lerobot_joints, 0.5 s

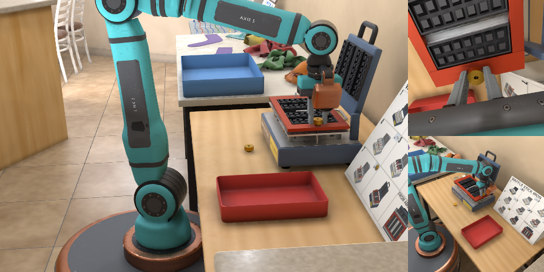R joints -9 -12 118 0 74 76, 519 73 141, 0 0 -100, 92 40 0, 27. Camera 764 -1367 639, -35 87 -35, 93 36 -3
{"j1.pos": -9.0, "j2.pos": -11.8, "j3.pos": 117.5, "j4.pos": 0.1, "j5.pos": 74.4, "j6.pos": 75.6, "grip.pos": 24}

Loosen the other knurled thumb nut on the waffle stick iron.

{"j1.pos": -8.9, "j2.pos": -11.8, "j3.pos": 117.6, "j4.pos": 0.2, "j5.pos": 74.2, "j6.pos": 6.4, "grip.pos": 0}
